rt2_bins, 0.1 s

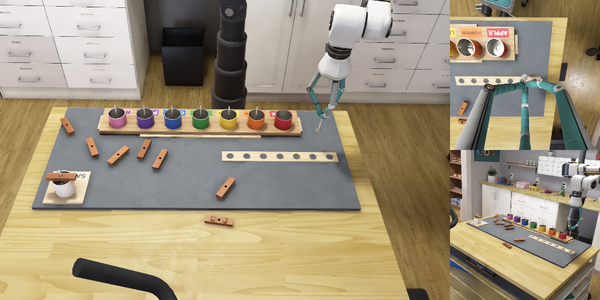R 397 -504 1017, 1 0 -100, 97 -24 1, 0, tips 0 -5 199, 7 4 199, -5 3 200. Base. Camera 334 -1473 1818, -15 67 -72, 97 26 3

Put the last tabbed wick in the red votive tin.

0 112 136 129 128 128 128 255 128 128 128 128 128 128 128 128 128 128 128 128
